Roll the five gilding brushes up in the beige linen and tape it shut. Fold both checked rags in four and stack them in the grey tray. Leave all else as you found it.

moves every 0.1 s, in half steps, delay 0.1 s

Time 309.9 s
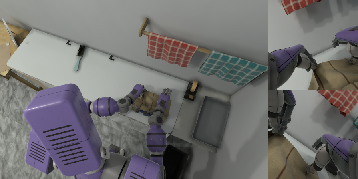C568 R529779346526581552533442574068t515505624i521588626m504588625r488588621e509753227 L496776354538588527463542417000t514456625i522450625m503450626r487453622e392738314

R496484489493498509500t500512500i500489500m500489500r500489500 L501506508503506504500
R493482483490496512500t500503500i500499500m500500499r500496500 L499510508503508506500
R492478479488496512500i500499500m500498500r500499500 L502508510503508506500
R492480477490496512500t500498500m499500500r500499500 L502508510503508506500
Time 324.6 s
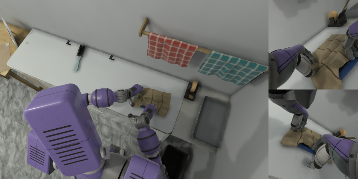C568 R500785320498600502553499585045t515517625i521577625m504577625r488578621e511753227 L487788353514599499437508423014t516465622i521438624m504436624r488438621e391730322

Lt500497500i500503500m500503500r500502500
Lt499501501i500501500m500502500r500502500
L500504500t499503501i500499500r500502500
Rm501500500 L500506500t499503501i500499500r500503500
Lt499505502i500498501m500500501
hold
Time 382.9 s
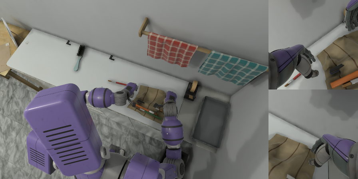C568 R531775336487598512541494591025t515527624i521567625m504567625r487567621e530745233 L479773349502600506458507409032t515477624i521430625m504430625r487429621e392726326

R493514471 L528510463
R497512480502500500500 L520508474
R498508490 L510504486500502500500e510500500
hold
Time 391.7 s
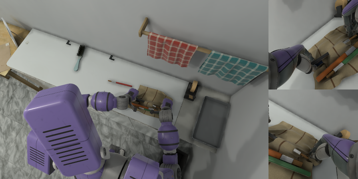C568 R526788330488599506540500591000t515545624i523552626m504546624r487546621e526747230 L479785345500600500454500411000t516459623i521446625m504446625r487451622e391729324

hold
hold
L498502500
L494502503
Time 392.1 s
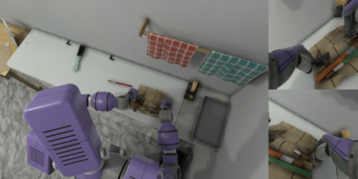C568 R526788330488599506540500591000t515545624i523552626m504545624r487546621e526747230 L478785345500600500454500411000t516458623i521446625m504446625r487451622e391729324

L492502503
R500508498 L491502506
L489502506
L489502506
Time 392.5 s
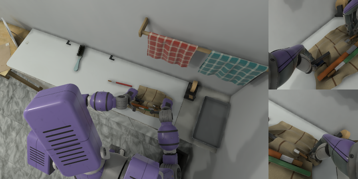C568 R526788330488599506540500591000t516545624i523552626m504546624r487546621e526747230 L477785346500600500454500411000t517458623i521446625m504446625r487451622e389728324

L489504506
L487504506
L487502506
L489502506
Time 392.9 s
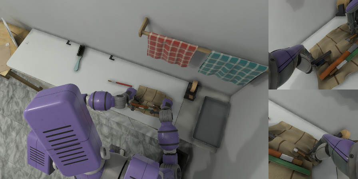C568 R526788330487599506540500591000t516545624i523552626m504545624r487546621e526747230 L475785347500600500454500411000t517458623i521445625m504446625r487451622e387728324

R502510498 L489504506
L487504506
L487504506t498487494
L487504506
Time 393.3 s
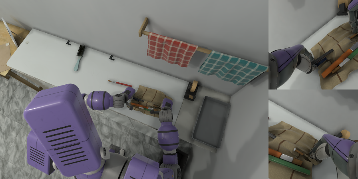C568 R526788330487599506540500591000t516545624i523552626m504545624r487546621e526747230 L473785347500600501454501411000t517458623i521445625m504446625r487451622e386727324

L487504506
L487502506
L487502506
L489504506
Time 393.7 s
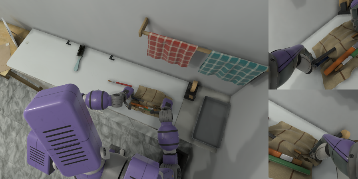C568 R526788330487599506540500591000t516545624i523552626m504545624r487546621e526747230 L470785349500600500454500411000t517459623i521446625m504447625r487451622e383726323

L489502506
L489502506
L491502506
L491502506
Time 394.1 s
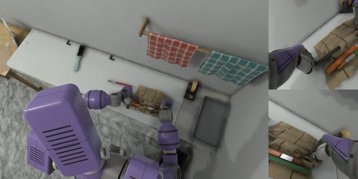C568 R526788330487599506540500591000t516545624i523552626m504545623r487546621e526747230 L468785350500600500454500411000t516459623i521446625m504446625r487451622e381726323

L491502506e491490506
L489502506
L489502506
hold
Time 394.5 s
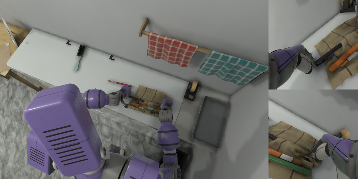C568 R526788330487599506540500591000t516545624i523552626m504545623r487546621e526747230 L465785351500600500454500411000t516459623i521446625m504446625r487451622e379724324

hold
hold
hold
hold
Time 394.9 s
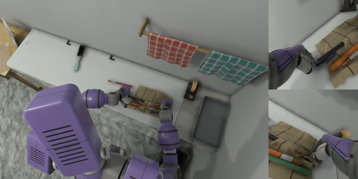C568 R526788330488599506540500591000t516545624i523552626m504545623r487546621e526747230 L465785351500600500454500411000t516459623i521446625m503446625r487451622e379724324

hold
hold
hold
hold
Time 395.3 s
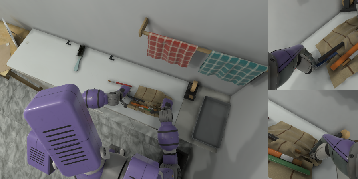C568 R526788330488599506540500591000t516545624i523552626m504545623r487546621e526747230 L465785351500600500454500411000t516459623i521446625m503446625r487451622e379724324

hold
hold
hold
hold
